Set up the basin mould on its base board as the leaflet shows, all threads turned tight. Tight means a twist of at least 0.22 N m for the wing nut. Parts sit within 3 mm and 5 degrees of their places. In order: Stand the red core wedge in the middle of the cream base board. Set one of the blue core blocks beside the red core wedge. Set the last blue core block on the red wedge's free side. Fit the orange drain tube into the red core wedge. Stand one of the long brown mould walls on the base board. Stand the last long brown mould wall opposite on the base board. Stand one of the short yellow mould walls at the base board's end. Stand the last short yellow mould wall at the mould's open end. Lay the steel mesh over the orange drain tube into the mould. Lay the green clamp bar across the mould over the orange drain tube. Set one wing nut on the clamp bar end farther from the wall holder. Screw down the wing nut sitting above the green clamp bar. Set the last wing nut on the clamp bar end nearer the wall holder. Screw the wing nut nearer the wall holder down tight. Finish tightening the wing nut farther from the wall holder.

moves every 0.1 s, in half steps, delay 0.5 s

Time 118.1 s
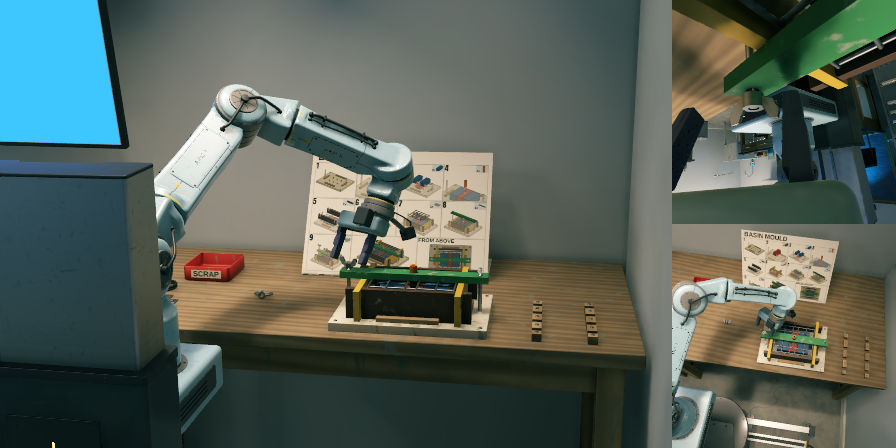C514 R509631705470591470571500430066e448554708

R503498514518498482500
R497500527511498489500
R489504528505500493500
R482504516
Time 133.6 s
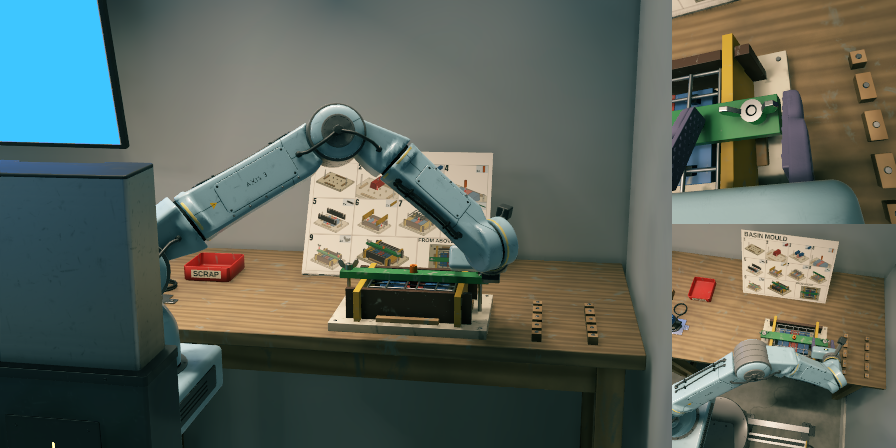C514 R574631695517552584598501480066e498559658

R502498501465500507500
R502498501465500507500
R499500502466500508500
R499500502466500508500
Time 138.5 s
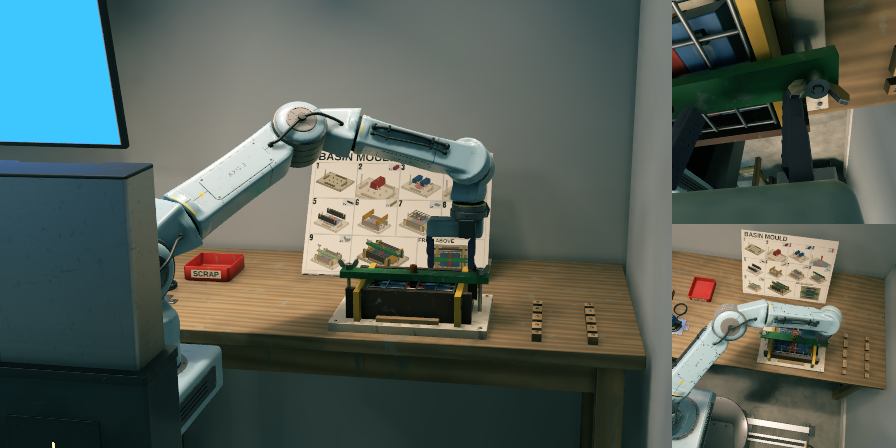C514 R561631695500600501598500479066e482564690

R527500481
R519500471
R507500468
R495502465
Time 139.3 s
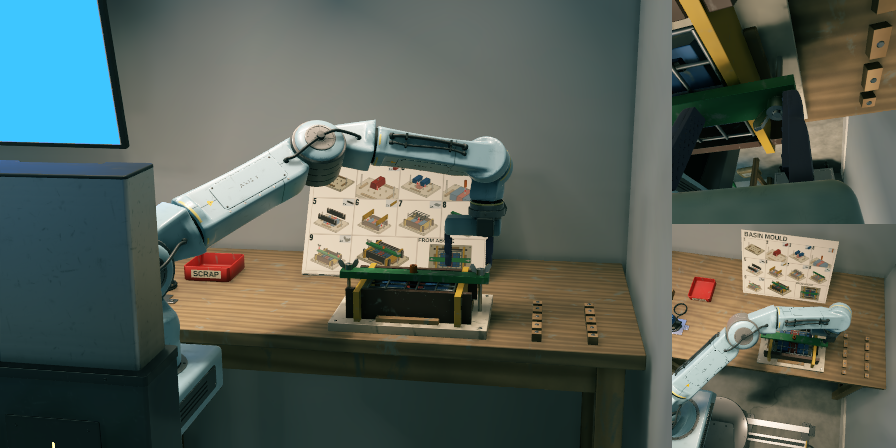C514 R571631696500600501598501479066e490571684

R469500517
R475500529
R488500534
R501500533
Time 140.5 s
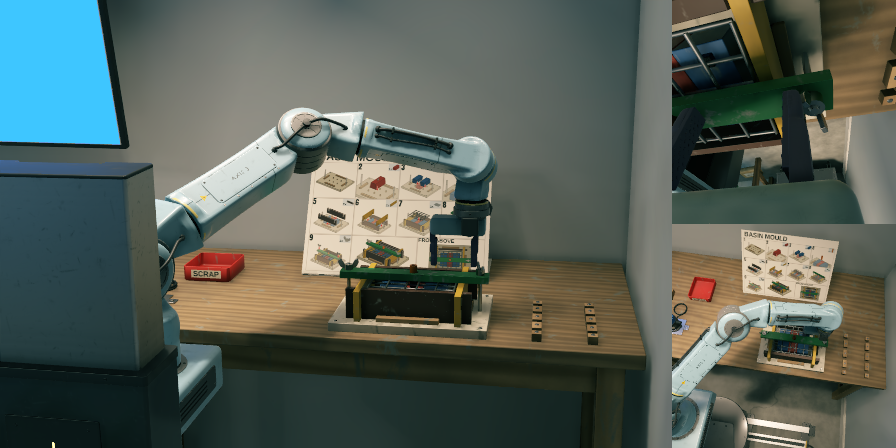C514 R565631700500600501598501479066e486569689

hold
hold
R501500487
R500500478
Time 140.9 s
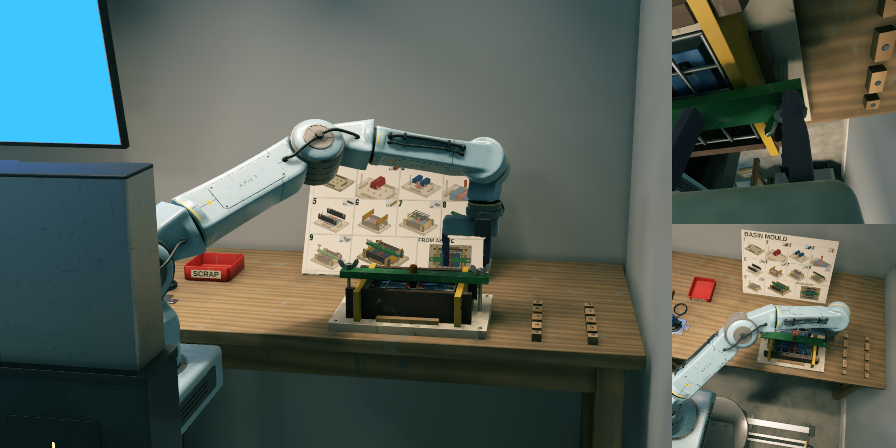C514 R570631698500600501598501479066e490572685

R500500478
hold
hold
R501500483
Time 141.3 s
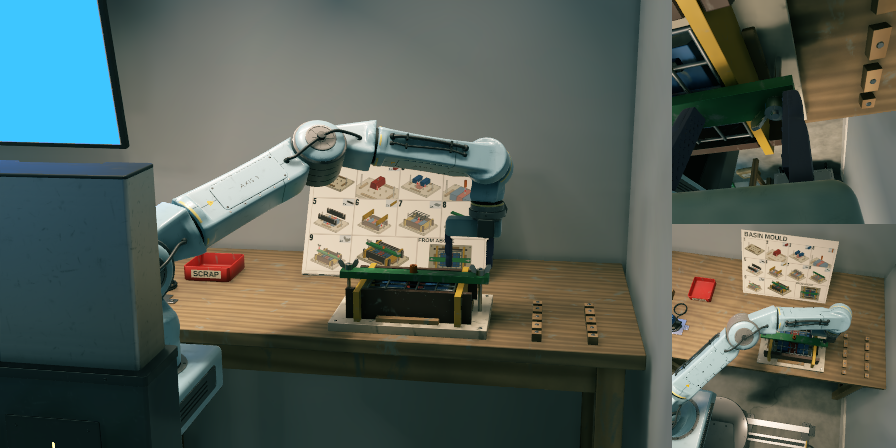C514 R570631697500600501598501480066e490571685

R498500480
hold
hold
hold
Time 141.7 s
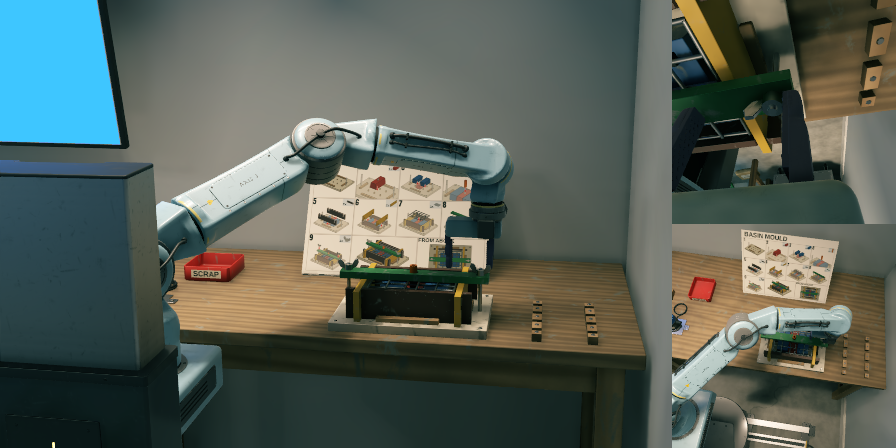C514 R570631696500600502598501480066e490570684

R495482496
R484468508
R448468520e452464537
R415486528497500501500
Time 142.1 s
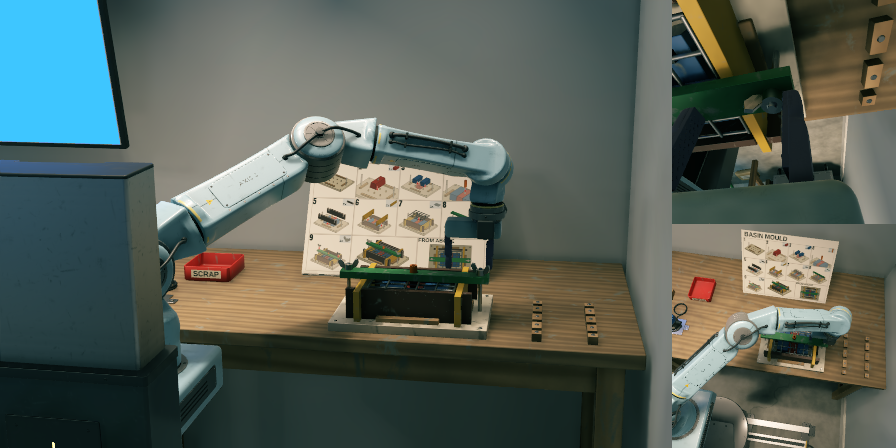C514 R570631695500600502598501480066e490570684

R403500529
R399498525
R399498525
R400500528
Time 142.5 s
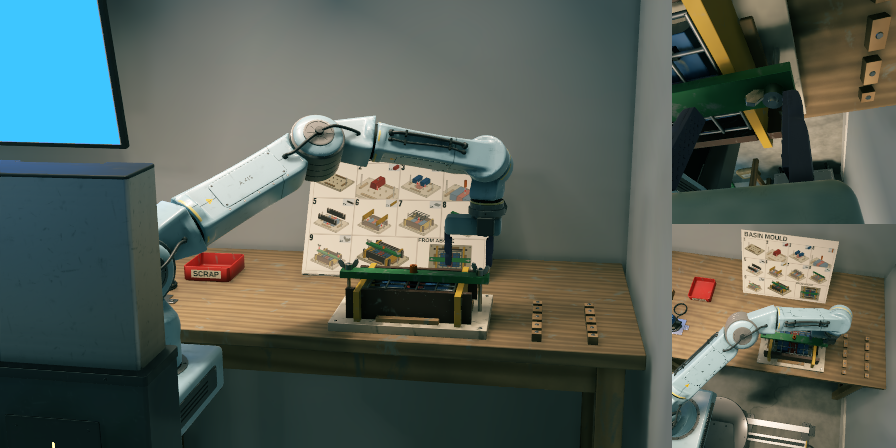C514 R568627696500600502598500479066e485565688

R400500528
R402500527
R401500526
R403500525
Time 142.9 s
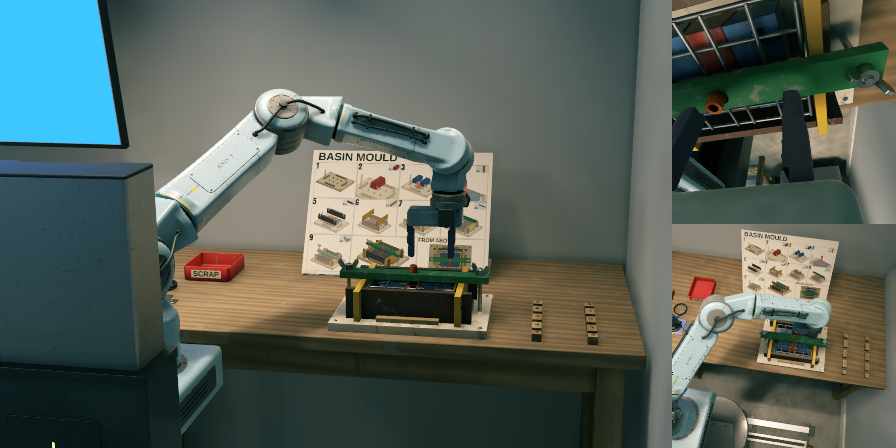C514 R547627702500600501598500479066e466554697

R407502526
R415506523
R446518515
R481528505
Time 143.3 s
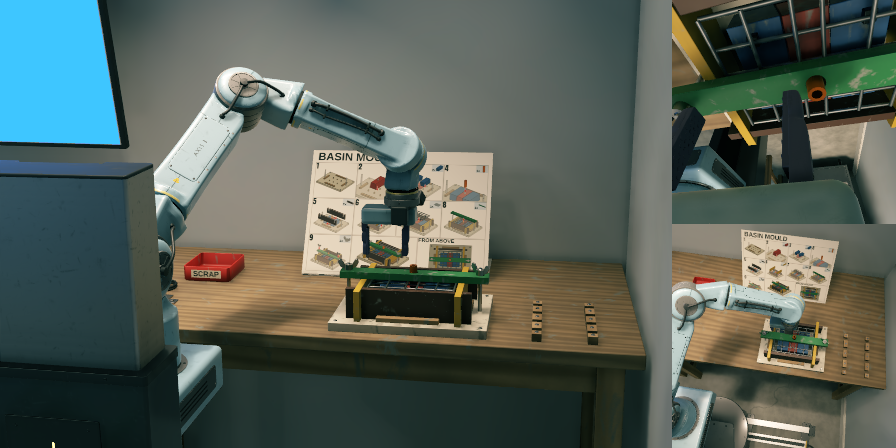C514 R525627708500600501598500479066e447545702

R503522497
R512508488
R515500480
R512500477
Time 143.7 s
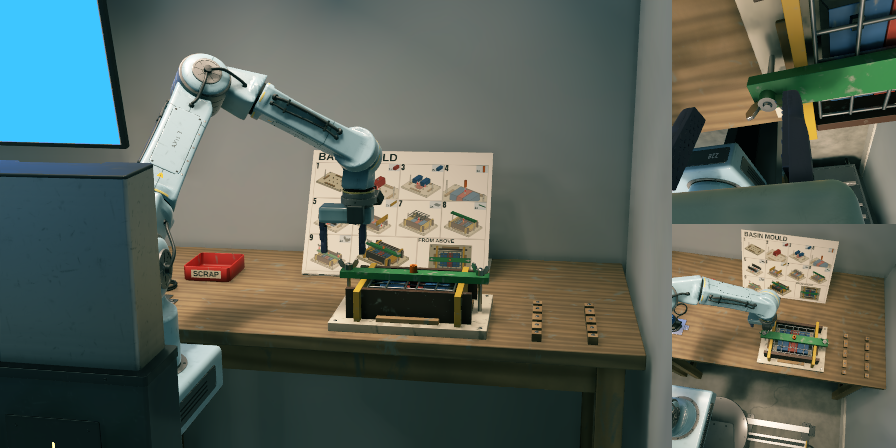C514 R505628713500600500598500480066e433541703

R503498473
R499500467
R496500468
hold
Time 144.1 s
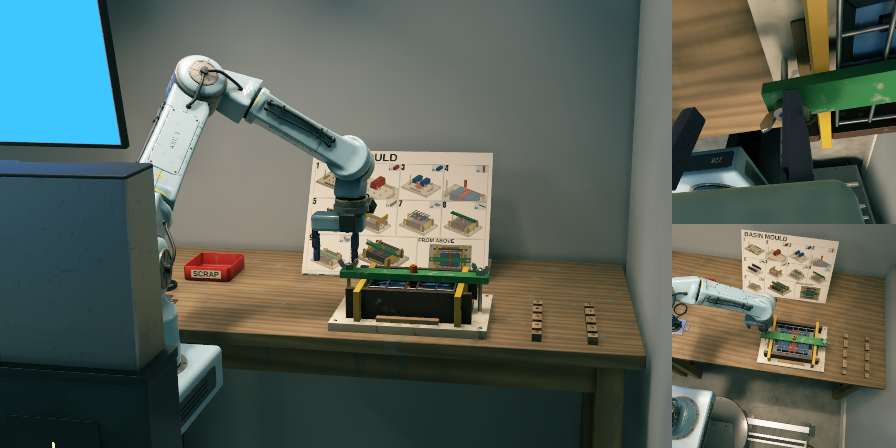C514 R506631711500600500598501479066e435542703

hold
hold
hold
hold
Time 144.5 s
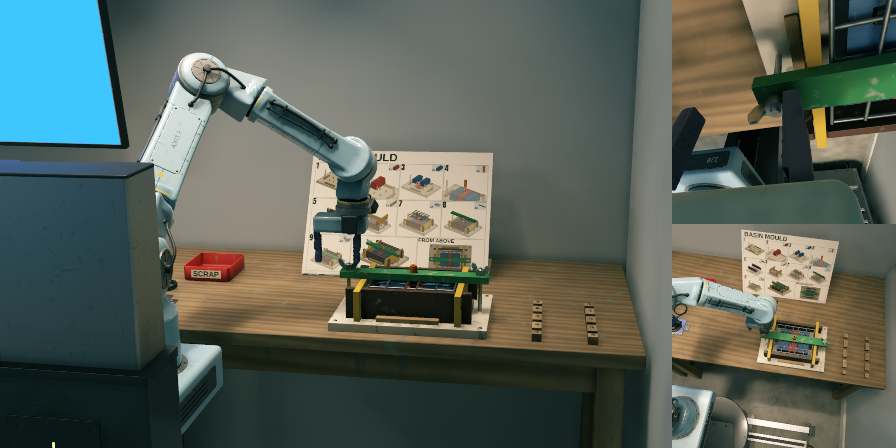C514 R506631710500600503598501480066e435540702

R498496473
R502482486
R500460494
R488434488
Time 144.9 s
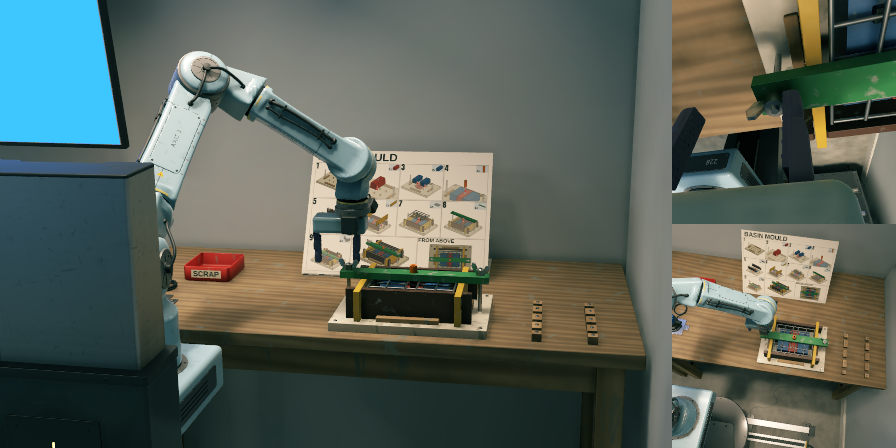C514 R506631710500600503598501480066e435540701

R472416480
R466416473
R467418471498500499506e456454456
R467418471
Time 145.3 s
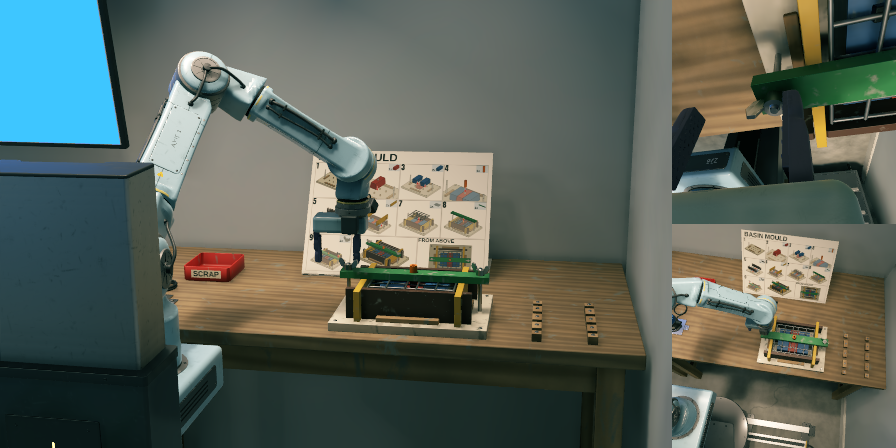C514 R507630710500600502598501480066e435540701

R468424474
R480452481
R493484495499500502500
hold
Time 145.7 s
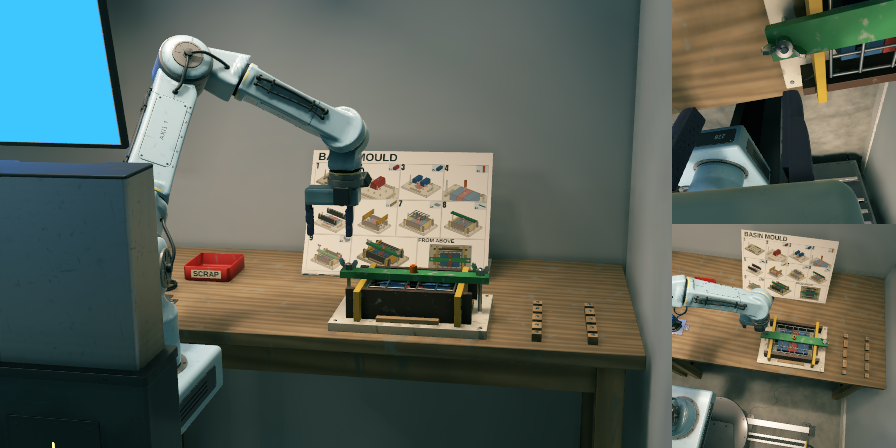C514 R501612705500600501598500479066e425529691

hold
hold
R500500500
hold
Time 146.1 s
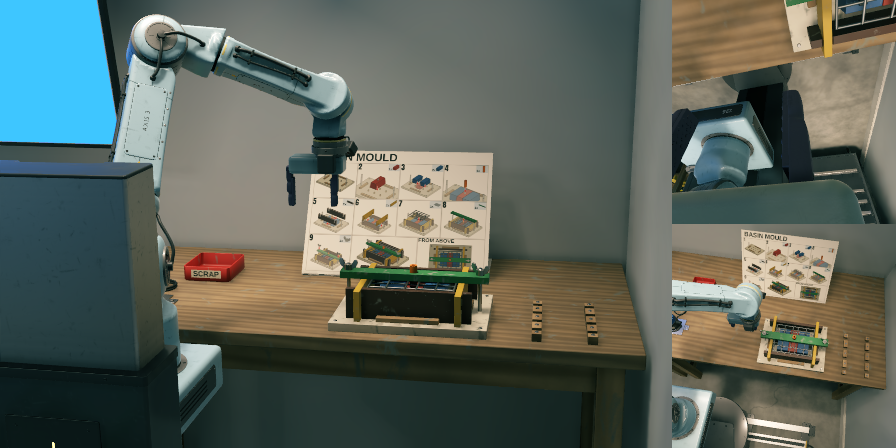C514 R496599700500600500598500480072e420523684

hold
hold
hold
hold
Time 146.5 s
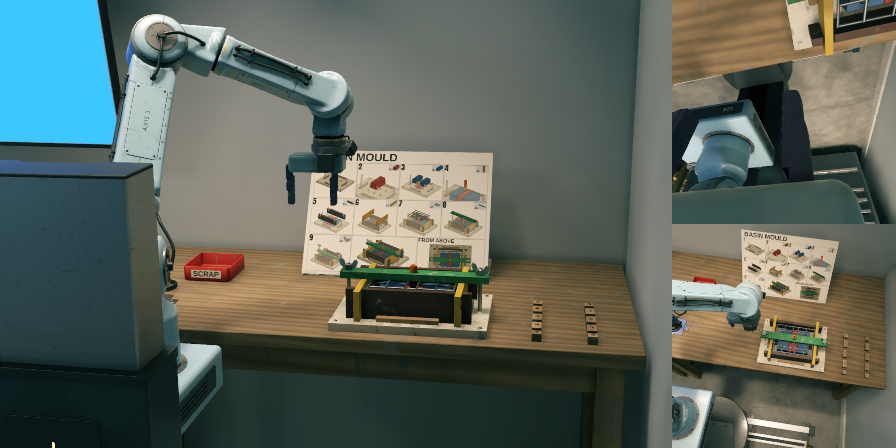C514 R496599700500600500598500480072e420523684

hold
hold
hold
hold
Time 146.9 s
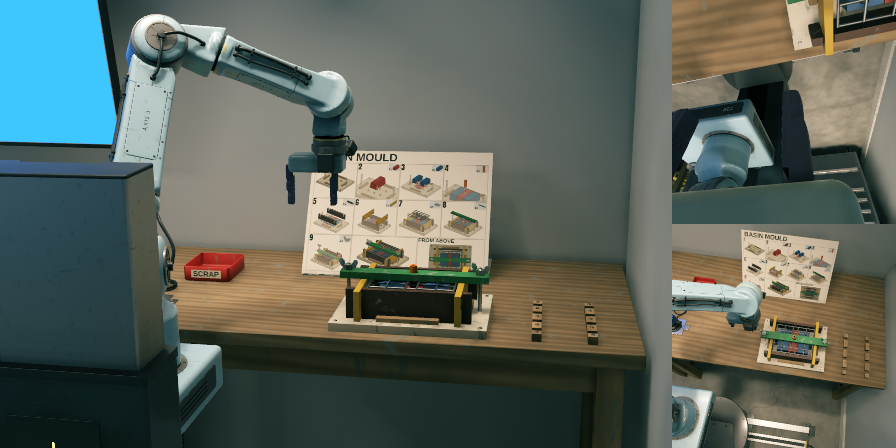C514 R496599700500600500598500480072e420523684

hold
hold
hold
hold
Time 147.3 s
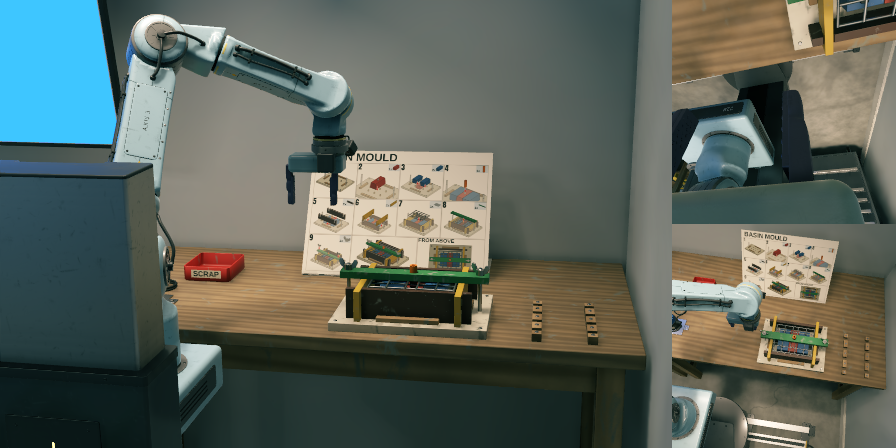C514 R496599700500600500598500480072e420523684

done
